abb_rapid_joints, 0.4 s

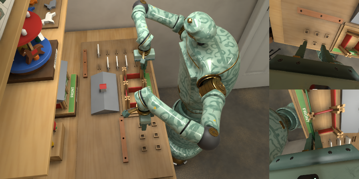R joints 122 20 -88 111 -104 111 -33, 388 -29 195, 0 1 -100, 100 0 0, 7. L joints 137 66 -107 111 151 -123 87, 441 338 205, 1 0 -100, -1 -100 0, 46. Torso joints 258. Base. Camera 540 874 1193, -7 -60 -80, -99 11 0
T_ROB_R: MoveAbsJ [122.2,19.7,-88.0,111.5,-104.0,110.6,-33.3], vmax, fine, tool0;
T_ROB_R: g_MoveTo 6.7;
T_ROB_L: MoveAbsJ [136.5,66.0,-107.3,111.1,150.8,-123.1,86.7], vmax, fine, tool0;
T_ROB_L: g_MoveTo 46.4;
Set_torso [258.1];
Set_base [0.0,0.0,0.0];

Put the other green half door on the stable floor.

T_ROB_R: MoveAbsJ [121.5,19.9,-88.6,112.3,-105.0,109.7,-32.4], vmax, fine, tool0;
T_ROB_R: g_MoveTo 0.0;
